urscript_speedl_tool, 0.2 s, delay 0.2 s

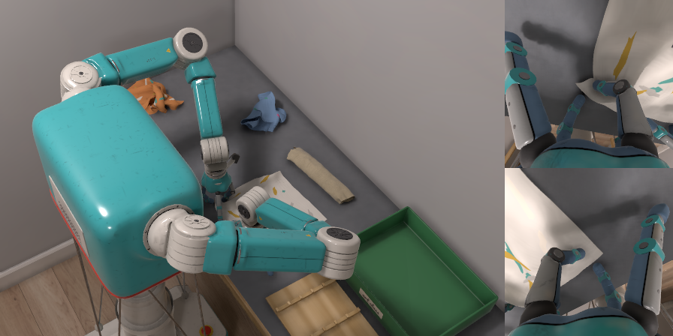R 24 1472 966, -1 100 2, -83 0 -56, 21, tips 0 -16 122, 92 0 112, 0 18 123, -96 0 108. L -74 1471 1140, 2 100 0, 99 -2 13, 21, tips 0 17 123, 96 0 108, 0 -17 123, -92 0 112. Base. Camera 1484, 1 76 65, 100 -2 0

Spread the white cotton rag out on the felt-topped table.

speedl(in_tool([-0.003, -0.008, 0.001, 0.00, 0.00, 0.00]), a=5) # right
rq_move(230) # right
set_thumb([0.000, -0.002, -0.001]) # right
set_index([0.000, 0.000, 0.000]) # right
set_middle([0.000, -0.008, 0.000]) # right
set_ring([0.000, 0.000, 0.000]) # right
speedl(in_tool([0.001, 0.006, 0.000, 0.00, 0.00, 0.00]), a=5) # left
rq_move(224) # left
set_thumb([0.000, 0.021, 0.000]) # left
set_index([0.000, 0.000, 0.000]) # left
set_middle([0.000, 0.012, 0.001]) # left
set_ring([0.000, 0.000, 0.000]) # left
set_base([0.000, 0.000, 0.00])
